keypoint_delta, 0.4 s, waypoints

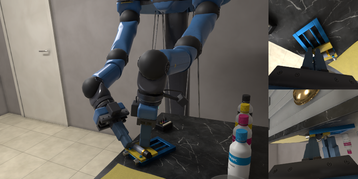R -39 311 549, 49 56 -67, 81 1 59, 0. L 13 312 556, -13 99 9, -16 7 -98, 11. Camera 348, -2 28 96, 100 6 0

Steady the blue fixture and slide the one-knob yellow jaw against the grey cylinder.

R503510500495504501502504507 L504494499498502487503498517
